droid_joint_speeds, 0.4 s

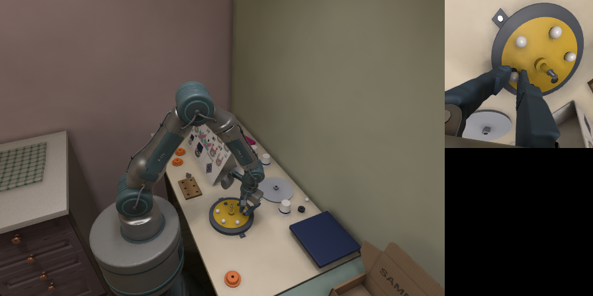R joints -4 29 123 11 33 -50, 450 55 52, -9 10 -99, -69 71 14, 16. Torso joints 150. Base. Camera 225 -744 1022, 13 78 -61, 99 -16 0

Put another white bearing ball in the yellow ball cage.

[0.01, 0.07, 0.00, 0.02, -0.07, -0.03, 1.00, 0.000, 0.000, 0.000, 0.000]
